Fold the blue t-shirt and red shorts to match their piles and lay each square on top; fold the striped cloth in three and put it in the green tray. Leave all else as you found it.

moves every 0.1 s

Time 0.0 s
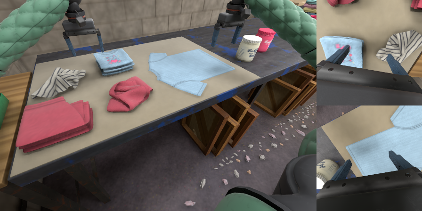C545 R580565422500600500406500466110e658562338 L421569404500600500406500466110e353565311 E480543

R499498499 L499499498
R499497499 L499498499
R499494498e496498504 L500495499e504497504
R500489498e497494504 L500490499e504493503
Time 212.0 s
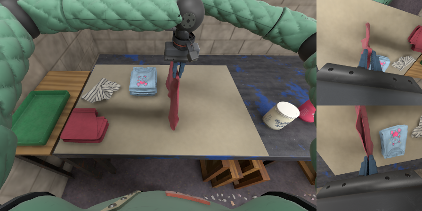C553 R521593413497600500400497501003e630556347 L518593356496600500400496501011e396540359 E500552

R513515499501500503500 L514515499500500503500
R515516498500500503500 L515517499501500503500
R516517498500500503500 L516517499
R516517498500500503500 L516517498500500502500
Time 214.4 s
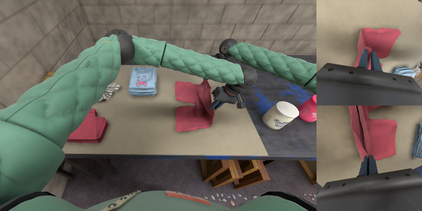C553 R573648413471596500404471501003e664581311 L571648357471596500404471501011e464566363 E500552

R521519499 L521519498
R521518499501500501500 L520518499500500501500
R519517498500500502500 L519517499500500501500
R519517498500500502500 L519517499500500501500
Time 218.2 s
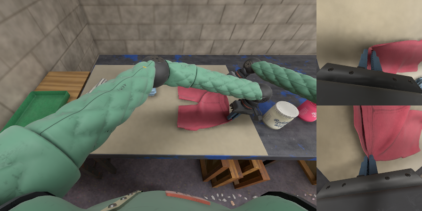C553 R607671414453588500412453501003e671589297 L602671357476597500403476501011e493582350 E500552

hold
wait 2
R498497499500500500515 L496498499500500500515
R496496499 L494497499500500500513
R495496499 L493497499
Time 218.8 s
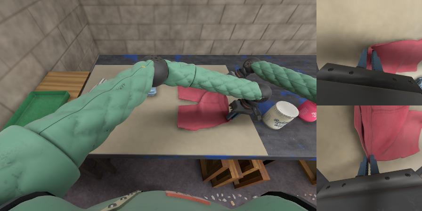C553 R606670414453588500412453501017e671588297 L601671357476597500403476501024e492582351 E500552

R495496499 L493497499e501498500
Le503501498
hold
L499499498
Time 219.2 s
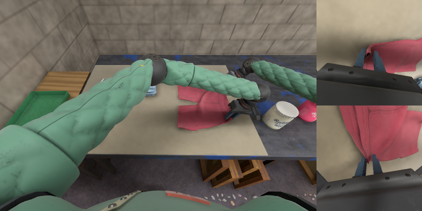C553 R606670414453588500412453501018e671588297 L600670357476597500403476501024e491582352 E500552

hold
R498498499
hold
hold
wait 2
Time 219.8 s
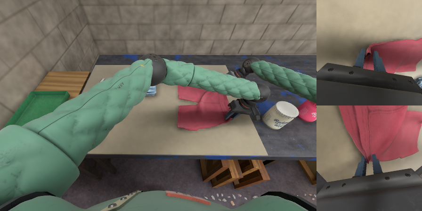C553 R605670414453588500412453501018e671588297 L600671357476597500403476501024e491582352 E500552

R502493499 L501492499
R505487499 L502487499
R508483499 L503483498
R508483498 L503482498
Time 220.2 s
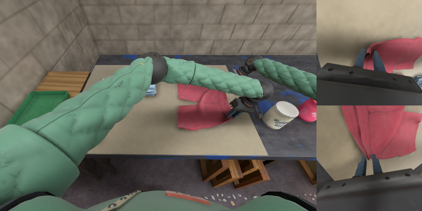C553 R608665414453588500412453501018e672587296 L601666356476597500403476501024e491580352 E500552

R506484499501499499500 L503482499500501500500
R503487499501497499503 L501485500500503499500e506494499
R500491499502495498503e496498508 L498488501499506498500e502494501
R499493499502493496500 L495489503499508497503
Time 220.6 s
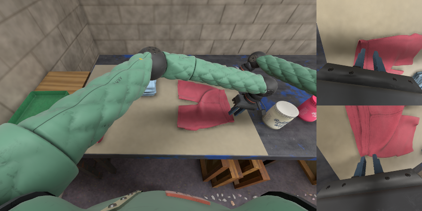C553 R609661414455589500411455496021e673585296 L601660357477597501403477506024e491576353 E500552

R499492500503491495500 L493489505499510497500
R499493500503490495500 L490489508499511497500
R500493500503490495500 L486489512499511497500
R499493500503489495504 L484488514498512496500
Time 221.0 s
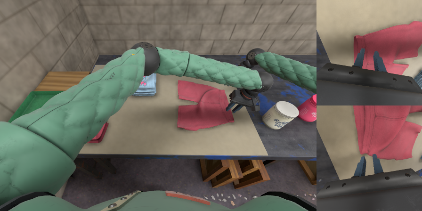C553 R610659414462592498409462481025e672583297 L597656361482598503404482522027e485573356 E500552

R499493500504488494500 L480489518498512496500
R499494500504488494500 L478490521498513496503
R499494500504488494500 L475491524498514496500
R499494501504488494504 L474491526498514496500e474495508
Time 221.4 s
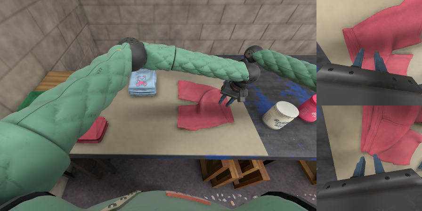C553 R610658414469595497411470466025e672582299 L590653369488599502408488538030e473571360 E500552

R499494501504487494500e494497511 L471491529499514496500
R500495500504487493503e494498510 L470491530499514496500
R500496500504487493500e494499509 L470493530498515496500
R499497500504487493500 L471495530498515496504
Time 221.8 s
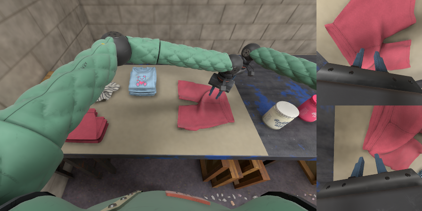C553 R610656415479598498418481447032e671580301 L577650383495600502419495558030e459568364 E500552

R499497501504486494500 L472496530498515495500
R499497500504486494503 L473497529498515495505
R499498500503487495500 L475499526499515497500
R499498500502487496500 L477499525499514499500
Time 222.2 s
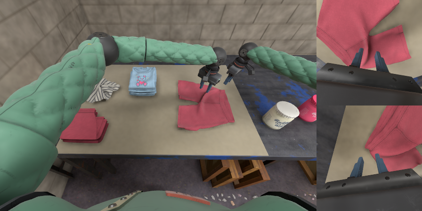C553 R610656416487599499428490431035e671579302 L567650395500600500433500574035e447569365 E500552

R499499500501488497500 L480500524499514500500
R498500499500488498500 L479501525499514500500
R497501499500488498500 L479503525499514499500e497503500
R497501499500488498503 L479504525500513499503e498503500
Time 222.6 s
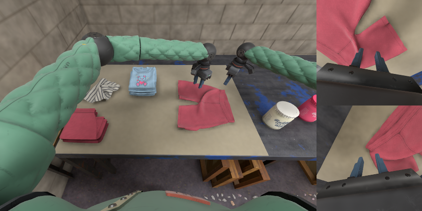C553 R610656416490599498440492421035e670579304 L560651404500600498447502585035e441569365 E500552

R498501500500488497500 L481504525500513499500
R499501500500489498500 L482505523499512500500
R498502499500489498500 L482506522499512500500
R498503499500490498500 L482506522500512500500
